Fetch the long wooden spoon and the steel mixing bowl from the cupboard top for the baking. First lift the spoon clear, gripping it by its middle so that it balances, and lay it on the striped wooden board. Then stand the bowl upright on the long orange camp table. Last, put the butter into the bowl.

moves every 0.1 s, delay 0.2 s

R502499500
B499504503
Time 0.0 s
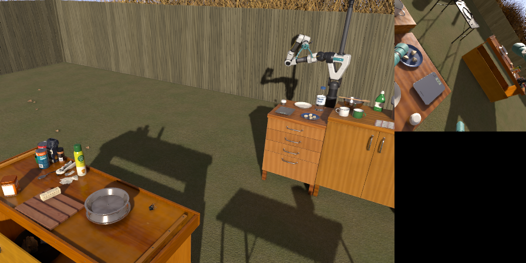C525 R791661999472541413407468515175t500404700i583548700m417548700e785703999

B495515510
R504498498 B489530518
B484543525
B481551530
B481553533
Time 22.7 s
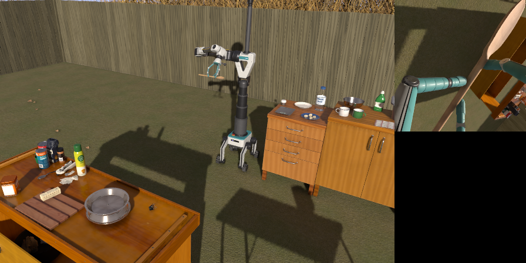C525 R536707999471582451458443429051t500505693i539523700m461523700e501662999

B576495500
B575496500
B574496500
B573496500
B572495500
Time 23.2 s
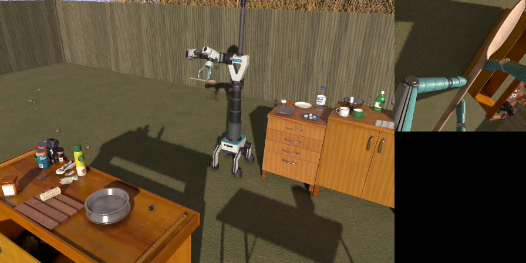C525 R513707980471582451458443429051t500505693i539523700m461523700e478662999

B571495499
B569496499
B568496500
B566496500
B565496500
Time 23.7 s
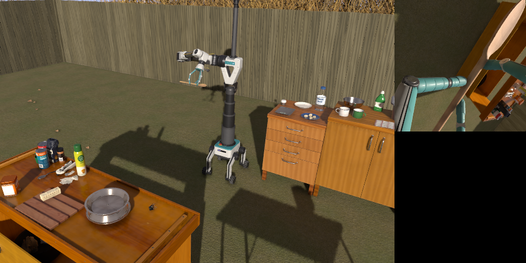C525 R491707948471582451458443429051t500505693i539523700m461523700e456662999

B563497500
B560496500
B558496500
B556497500
B554497500
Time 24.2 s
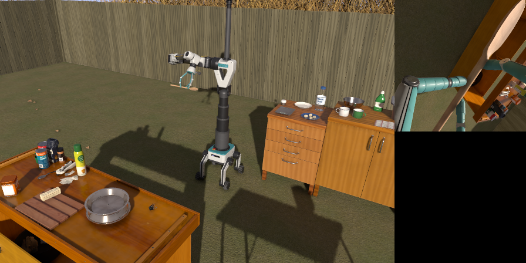C525 R472707919471582451458443429051t500505693i539523700m461523700e437662999

B551497500
B548497500
B545497499
B543497500
B540498500
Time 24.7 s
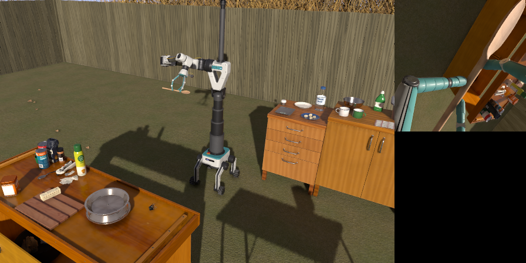C525 R455707895471582451458443429051t500505693i539523700m461523700e420662997

B537498500
B533498500
B530498500
B527498500
B524499500
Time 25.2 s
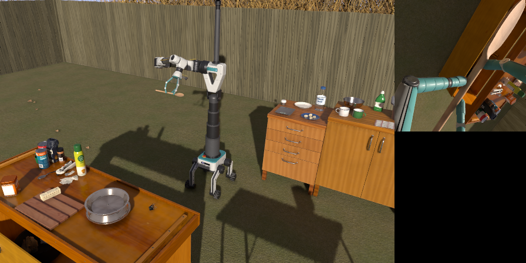C525 R443707877471582451458443429051t500505693i539523700m461523700e408662979

B520499500
B517499500
B514499500
B510499500
B506500500
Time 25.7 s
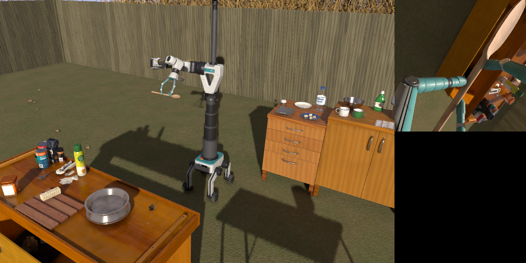C525 R437707867471582451458443429051t500505693i539523700m461523700e402662969

B503500500
hold
hold
hold
hold
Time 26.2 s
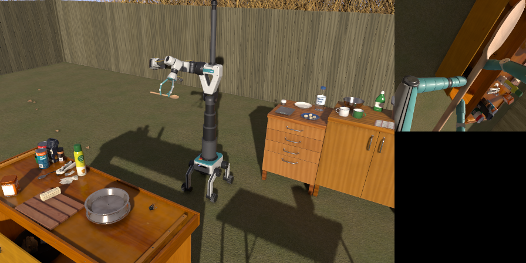C525 R435707864471582451458443430051t500505693i539523700m461523700e400662967

B502500500
B505500500
B510500500
B516501500
B521501500
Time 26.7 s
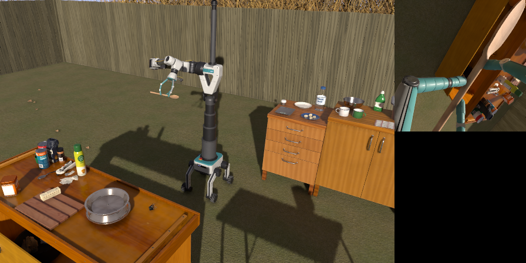C525 R435707864471582451458443430051t500505693i539523700m461523700e399662966

B526501500
B530501500
B535502500
B539502500
B543502500
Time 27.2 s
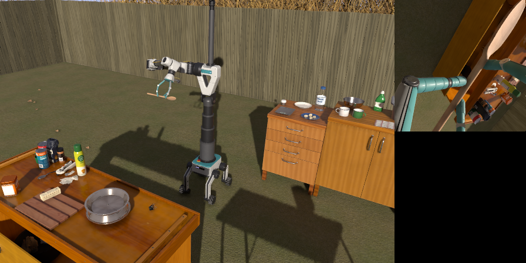C525 R429707853471582451458443430051t500505693i539523700m461523700e394662955

B547502500
B551502500
B555502500
B558502501
B561503501
